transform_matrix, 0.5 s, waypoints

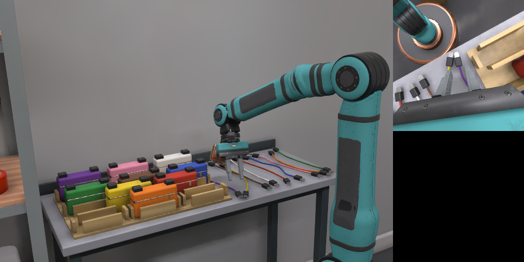R 487 -6 61, -37 26 -89, 57 82 0, 30. Base. Camera -441 1145 645, 67 -69 -27, -72 -69 -3
matrix: -0.735 0.567 -0.372 0.487 0.505 0.824 0.258 -0.006 0.453 0.002 -0.891 0.061; gripper: 0.030
base: 0.000 0.000 0.000

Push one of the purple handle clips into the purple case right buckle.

matrix: -0.745 0.552 -0.374 0.442 0.494 0.834 0.245 0.022 0.447 -0.002 -0.894 0.046; gripper: 0.025
